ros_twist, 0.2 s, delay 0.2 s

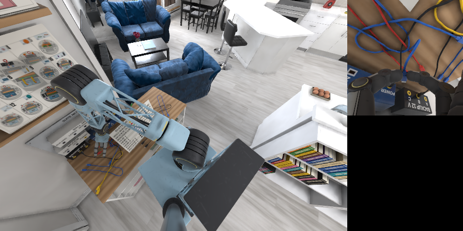R 666 385 909, 16 29 -94, -78 62 6, 7, tips 0 -17 159, 30 126 156, 0 13 161, -30 126 155. Base. Camera -7 158 1898, 41 -35 -84, -65 -76 0

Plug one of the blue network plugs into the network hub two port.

twist: {linear: {x: 0.083, y: -0.092, z: 0.001}, angular: {x: -0.01, y: -0.10, z: -0.81}}
gripper: {position: 0.000}
thumb: {thumb_x: 0.000, thumb_y: 0.000, thumb_z: 0.000}
index: {index_x: 0.000, index_y: 0.000, index_z: 0.000}
middle: {middle_x: 0.000, middle_y: 0.000, middle_z: 0.000}
ring: {ring_x: 0.000, ring_y: 0.000, ring_z: 0.000}
cmd_vel: {linear: {x: 0.000, y: 0.000}, angular: {z: 0.00}}
